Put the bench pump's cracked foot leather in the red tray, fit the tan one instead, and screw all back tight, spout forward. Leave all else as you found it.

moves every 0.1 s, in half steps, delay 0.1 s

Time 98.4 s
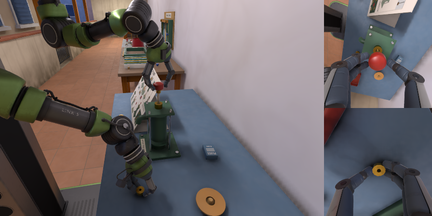C528 R483626339500600500413500549021t500481645i512519646m488519646e408513322 L497553398500600500590500543036t500527646i512474647m488474647e403512424

R498500500t500493500i500507500m500508500 Lt500480492i500514495m500514495
Rt500492500i500507500m500508500 Lt500468484i500523490m500523490
Lt500468483i500526489m500525489
Lt500468483i500528489m500527489
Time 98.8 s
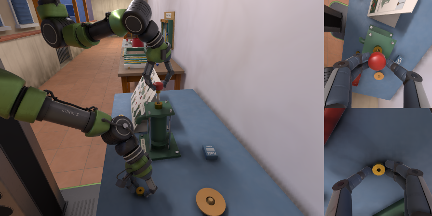C528 R483626339500600500413500549036t500473645i512526646m488526646e408513322 L497553399500600500590500543029t500522645i512476646m488476646e403512424

Rt500498500 Lt500468484
Rt500499500
Rt500499501
R498486502t500500501
R498466502
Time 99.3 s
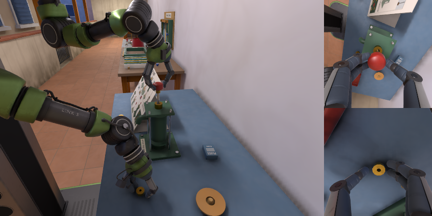C528 R483626339500600500413500549041t500470645i512528646m488528646e408513322 L497553399500600500590500543029t500522644i512476646m488476646e403512424

R498446502
R496436499
R498442500 L498476500
L498438500
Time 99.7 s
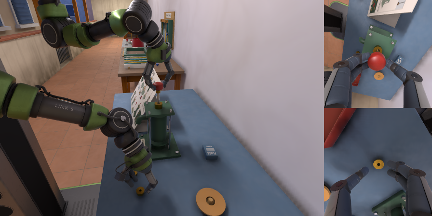C528 R483617339500600500413500549041t500471646i512528646m488528646e402513319 L497553399499600500590500543029t500522644i512476646m488476646e403512424

R498482502 L498402500
R498494502 L498382500
L498384500
L498398500
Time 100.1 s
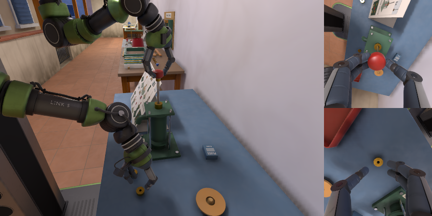C528 R483615339500600500413500549041t500471646i512528646m488528646e401513319 L497539398500600500590500543029t500522644i512476646m488476646e405511423

L496416501
L498428502
L498430502
L498418500
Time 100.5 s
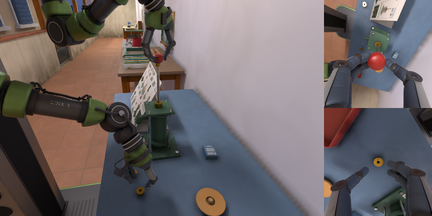C528 R483615340500600500413500549041t500471646i512528646m488528646e401513319 L497525399499600500590500543029t500522644i512476646m488476646e411510420

L505410503
L519414508
R498498500 L550428523
L589458543500498500500
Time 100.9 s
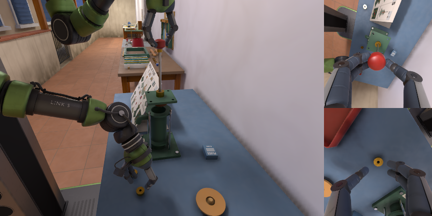C528 R483615340500600500413500549041t500471646i512528646m488528646e401513319 L499514399500600500590500543029t500522644i512476647m488476646e416508418

L619490564500496500500
L632518581500494498500
L628544590
L617564596501494496500t500469485i500529488m500528489
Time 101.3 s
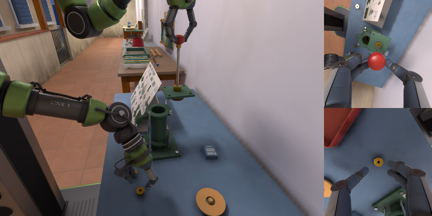C528 R483615339500600500413500549041t500471646i512528646m488528646e401513319 L518514409499600500589501545029t500522644i512476647m488476646e429503419

L600584599
L581600599500494498500
L562616595
L547628589500496498500
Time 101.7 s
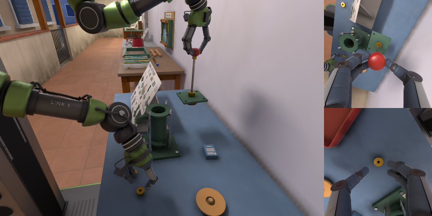C528 R483615340500600500413500549041t500471646i512528646m488528646e400513319 L535528425499600500588501548029t500522644i512476647m488476646e437499424

L530640582499496496500
L515648573499496496500
L502642560501496496500
L493628542500496498500
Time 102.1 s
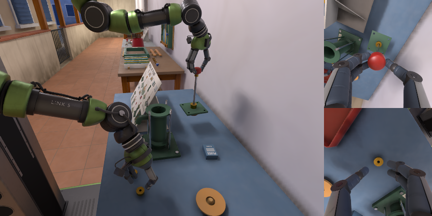C528 R483615340500600500413500549041t500471646i512528646m488528646e400513319 L541552438499600500587501550029t500522644i512476647m488476647e439498429

L491602523
L494574511
L496544501
hold
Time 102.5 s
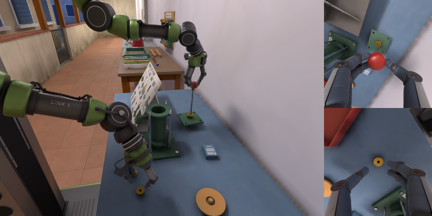C528 R483615340500600500413500549041t500471646i512528646m488528646e400513318 L540570442499600500586501551029t500522644i512476647m488476647e440497432

hold
L496496499
hold
hold
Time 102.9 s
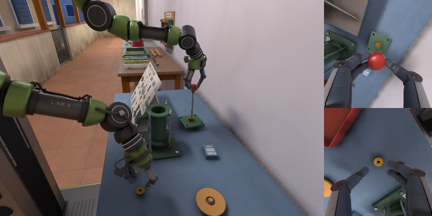C528 R483615340500600500413500549041t500471646i512528646m488528646e400513319 L540572442500600500586500551029t500522644i512476647m488476646e440497431

hold
R513456517500488500500t500492500i500509500m500509500 L498500500t500484494i500516495m500515495
R527416536500478500500t500483500i500517500m500517500 Lt500500501i500501500m500501500
R544386564500466500500t500476500i500524500m500524500 Lt500501500i500499500m500499500
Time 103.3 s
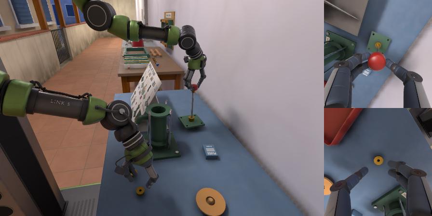C528 R484612341500600500412500547049t500466646i512532646m488533646e400513318 L540572442500600500586500551030t500523645i512476647m488476647e440497432

R551378588500462500500t500474500i500527500m500526500 L494496499t500502500i500497500m500497500
R552380611500460500500t500475500i500525500m500525500 L494476501t500502499i500496500m500496500
R549384627500458500500t500481499i500518500m500518500 L496452501t500507500i500492500m500492500
R540392639500458500500i500511499m500511499 L496434501t500512500i500491500m500491500
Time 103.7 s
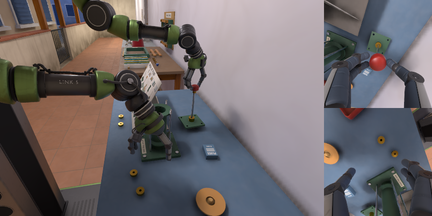C528 R493593355500600500404500528112t500435646i512564647m488564647e402513319 L540570442500600500586500551038t500527645i512472647m488472647e440497431

R531396645502458500500i500505500 L496428499t500511500
R519402651502458500500i500502500m500502500 L496446499t500506500
R509412653502456500500 Lt500501500
R498434645502456500500 L498488500
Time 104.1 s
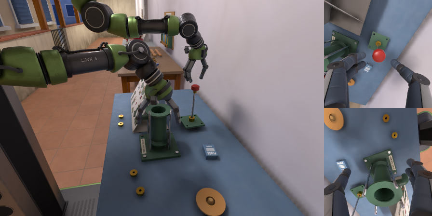C528 R498576378501600500400501504126t500428645i512572647m488571646e411513324 L540560442500600500586500551057t500538645i512465647m488465647e438498431

R490462627500458500500 L498494500
R490502586500470500500
R493538545
R495564515
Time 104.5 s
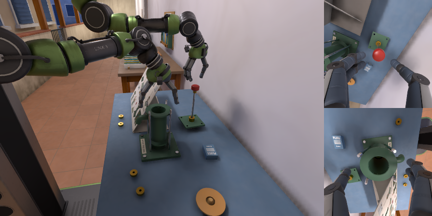C528 R497572397500600499401500483126t500428645i512572647m488572647e419512332 L540559442500600500586500551056t500538645i512464647m488465647e438498431

R497570504502498500500
R498554500
hold
hold
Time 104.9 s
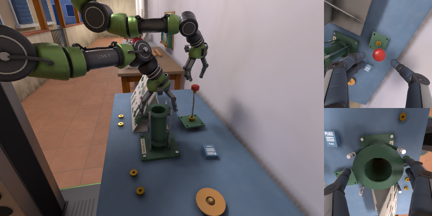C528 R497582398500600500402500482126t500428645i512572647m488572647e420512334 L540559442500600500586500551056t500538645i512464647m488465647e438498431

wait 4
R496498497
L498498498
hold
hold
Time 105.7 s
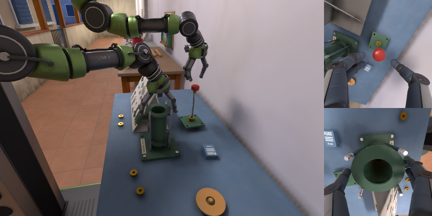C528 R497582398500600500402500482126t500428645i512572647m488572647e420512334 L540559442500600500586500551056t500538645i512464647m488465647e438498431

hold
Rt500505500i500496500m500496500 Lt500496500i500504500m500504500
Rt500512500i500488500m500488500 Lt500488500i500512500m500511500
Rt500512500i500488500m500489500 Lt500491500i500507500m500507500
Rt500512500i500489500m500489500 Lt500491498i500507498m500507498
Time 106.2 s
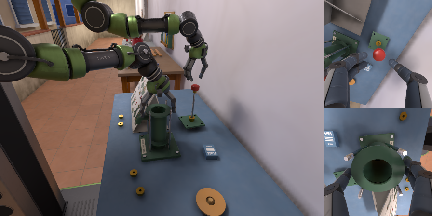C528 R497582398500600500402500482106t500438645i512561647m488561647e420512334 L540559442500600500586500551040t500529645i512472647m488472647e438498431

Rt500499500i500489500m500489500 Lt500498500i500504500m500503500
Ri500489500m500489500 Lt500492499i500507499m500507499
Rt500516501i500492501m500493501 L496498499t500481494i500515496m500515496
Rt500535499i500484501m500484501 Lt500497500i500503500m500503500
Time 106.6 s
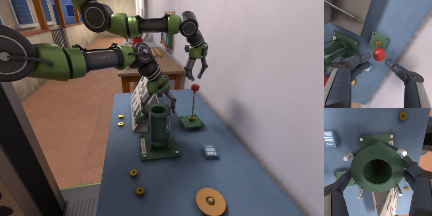C528 R497582398500600500402500482101t500437645i512554646m488555647e420512334 L540559442500600500586500551028t500523644i512478646m488477646e438498431

Rt500546495i500474500m500475500 Lt500506502i500495501m500496501
Rt500541496i500471500m500471500
Ri500469500 Lm500496501
Rt500537497m500469500 Li500498501m500498501
